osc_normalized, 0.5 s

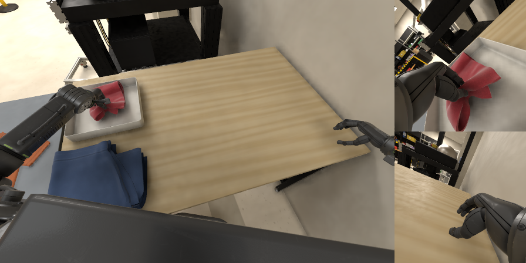R 485 -446 102, 26 44 -86, 91 20 37, 37, tips 13 15 105, 17 64 106, 4 64 106, -11 64 102, -23 66 92. L 527 466 67, 12 6 -99, -91 -40 -13, 7, tips 13 -29 105, 17 -48 106, 3 -49 106, -11 -41 102, -23 -41 92. Base. Head 8 58. Camera 121 9 603, 52 7 -85, 14 -99 0

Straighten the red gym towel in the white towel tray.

[0.000, 0.000, 0.000, 0.000, 0.000, 0.000, 0.08, 0.000, 0.000, 0.000, 0.000, 0.000, 0.000, 0.000, 0.000, 0.000, 0.000, 0.000, 0.000, 0.000, 0.000, 0.000, 0.038, 0.018, 0.191, 0.020, -0.037, 0.000, 0.99, 0.000, 0.000, 0.000, 0.000, 0.000, 0.000, 0.000, 0.000, 0.000, 0.000, 0.000, 0.000, 0.000, 0.000, 0.000, 0.000, 0.000, 0.000, 0.000, 0.000]
